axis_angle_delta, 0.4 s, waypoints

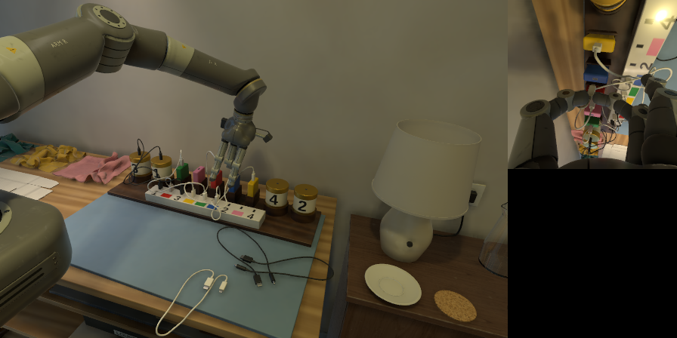R 799 -38 170, 15 21 -97, -99 -1 -15, 5, tips 0 -18 160, 30 93 177, 0 10 160, -30 102 174. Base. Camera -74 -423 627, 84 30 -45, 36 -93 4

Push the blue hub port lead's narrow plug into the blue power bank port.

position: 0.0 0.1 0.2; rotation: 0.39 0.63 0.67 0.1; gripper: 0.0; thumb: 0.0 0.8 -0.5; index: 0.0 0.2 0.0; middle: 0.0 -0.9 -0.5; ring: 0.0 0.6 -0.4
base: 0.0 0.0 0.0
